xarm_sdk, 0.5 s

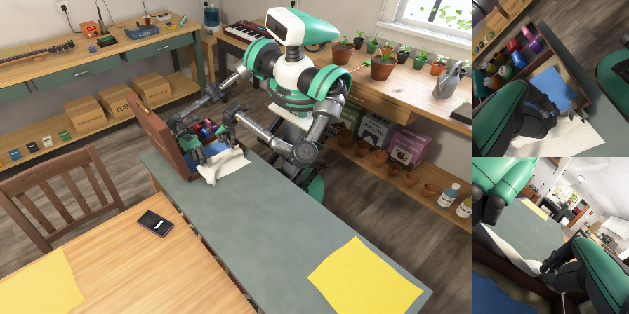R 570 -31 854, 0 45 -89, 1 89 45, 0, tips 16 39 125, 26 50 125, 6 51 127, -10 43 56, -22 42 51. L 406 -30 854, 0 31 -95, 2 95 31, 0, tips 14 -42 123, 23 -52 126, 6 -51 125, -10 -43 56, -22 -42 51. Base. Camera 996 783 1717, -44 -59 -68, -78 63 -4
right.set_servo_cartesian([570.3, -30.9, 853.7, 153.4, 0.0, 179.5])
right.set_gripper_position(0)
right.move_thumb(15.6, 39.1, 125.4)
right.move_index(25.7, 50.3, 125.4)
right.move_middle(6.1, 51.3, 127.0)
right.move_ring(-10.0, 43.5, 55.6)
right.move_little(-22.0, 41.8, 51.0)
left.set_servo_cartesian([405.9, -30.4, 854.4, 162.1, -0.5, 179.2])
left.set_gripper_position(0)
left.move_thumb(13.6, -41.6, 122.9)
left.move_index(22.9, -51.9, 126.0)
left.move_middle(5.7, -51.2, 125.0)
left.move_ring(-9.8, -43.0, 56.0)
left.move_little(-21.9, -41.9, 51.2)
base.move(0.0, 0.0, 0.0)

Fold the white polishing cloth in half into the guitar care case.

right.set_servo_cartesian([570.3, -66.8, 833.5, 155.3, 0.0, 179.5])
right.move_thumb(18.1, 68.8, 111.8)
right.move_index(20.3, 37.8, 119.8)
right.move_middle(4.7, 35.2, 118.0)
right.move_ring(-10.1, 43.7, 55.4)
right.move_little(-21.6, 41.9, 51.1)
left.set_servo_cartesian([405.9, -66.3, 833.7, 160.8, -0.5, 179.2])
left.move_thumb(18.1, -62.9, 113.4)
left.move_index(19.8, -37.5, 119.9)
left.move_middle(5.1, -40.2, 118.7)
left.move_ring(-9.9, -43.1, 55.7)
left.move_little(-21.5, -41.7, 51.5)
base.move(0.0, 0.1, 0.0)
